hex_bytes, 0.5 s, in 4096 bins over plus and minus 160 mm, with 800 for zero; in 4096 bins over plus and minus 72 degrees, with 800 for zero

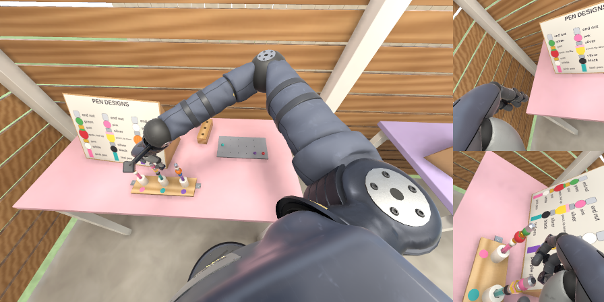R -272 467 300, 0 100 0, -92 0 39, 27, tips 15 18 107, 16 77 108, 7 43 74, -10 40 66, -22 39 60. L -514 183 53, 0 100 0, 56 0 -83, 96, tips 15 12 123, 21 -106 124, 4 -106 125, -13 -107 122, -28 -104 102. Base. Head -34 52. Camera 624, 0 79 62, 100 0 0

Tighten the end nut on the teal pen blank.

7FB7ED6EA800800800B6380C7F77F4800800800800800800800800800800800800800800800800800800000800800800800800800800800800800800800800800800800800800800800
